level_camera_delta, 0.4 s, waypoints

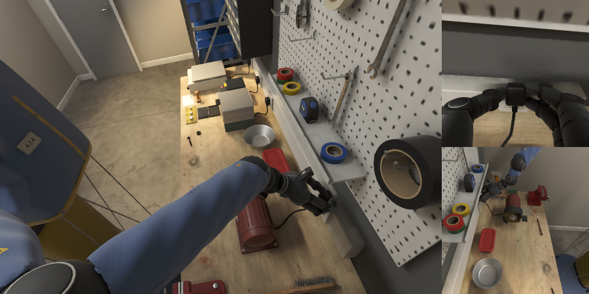R 244 700 391, 78 62 8, 11 -2 -99, 30, tips 0 -26 176, 15 26 178, -15 26 178. Camera 885, -11 72 68, 99 15 0

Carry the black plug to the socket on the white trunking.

R493508500500500500486t500511497i500491498m500491498
